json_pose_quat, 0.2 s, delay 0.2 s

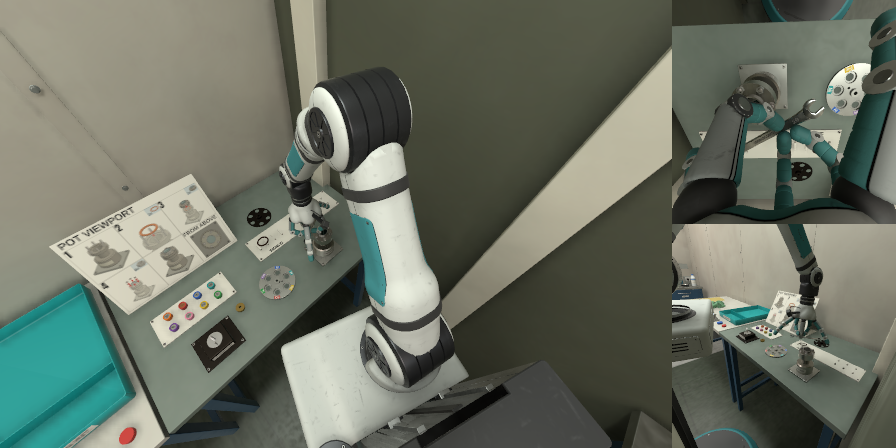R 509 33 161, -9 -5 -99, 57 82 -9, 10, tips 0 -13 132, 111 -36 130, 10 11 132, -6 9 131, -111 -37 129. Camera 10 157 885, 55 -24 -80, -40 -92 0
{"arm": {"position": [0.509, 0.033, 0.161], "rotation": [0.037, -0.299, -0.953, 0.035], "gripper": 0.010, "thumb": [0.000, -0.013, 0.132], "index": [0.111, -0.036, 0.130], "middle": [0.010, 0.011, 0.132], "ring": [-0.006, 0.009, 0.131], "little": [-0.111, -0.037, 0.129]}}

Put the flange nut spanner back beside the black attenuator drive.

{"arm": {"position": [0.463, 0.123, 0.148], "rotation": [0.030, -0.212, -0.976, 0.027], "gripper": 0.006, "thumb": [0.000, -0.011, 0.130], "index": [0.112, -0.036, 0.129], "middle": [0.009, 0.009, 0.132], "ring": [-0.006, 0.007, 0.130], "little": [-0.111, -0.037, 0.130]}}
